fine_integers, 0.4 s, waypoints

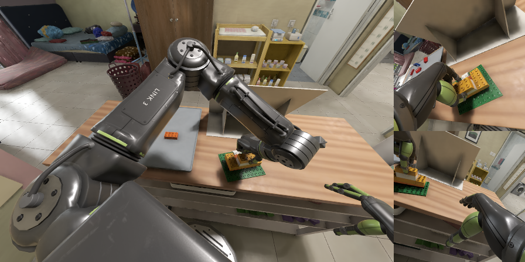R 392 -242 71, 15 39 -91, 91 31 28, 96, tips 15 -12 123, 21 106 124, 4 106 125, -13 107 122, -28 104 102. L 414 29 89, -1 2 -100, -70 -71 -1, 16, tips 16 -25 124, 16 -68 125, 6 -45 63, -10 -43 56, -22 -42 51. Base. Head 33 47. Camera 88 41 509, 57 38 -73, 55 -84 0
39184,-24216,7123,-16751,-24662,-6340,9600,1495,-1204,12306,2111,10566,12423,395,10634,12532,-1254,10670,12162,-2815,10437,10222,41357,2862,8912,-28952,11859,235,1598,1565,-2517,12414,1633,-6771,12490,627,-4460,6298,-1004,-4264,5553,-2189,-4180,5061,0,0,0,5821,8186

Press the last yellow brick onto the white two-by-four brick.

39172,-24212,7149,-16751,-24676,-6361,9600,1492,-1200,12307,2112,10562,12425,393,10631,12533,-1256,10666,12164,-2816,10434,10224,41313,3692,11373,-28949,11863,228,4903,1500,-15,12413,1573,-9231,12595,627,-4260,6998,-1004,-4164,5853,-2189,-4080,5361,-5,4,-1,5816,8186
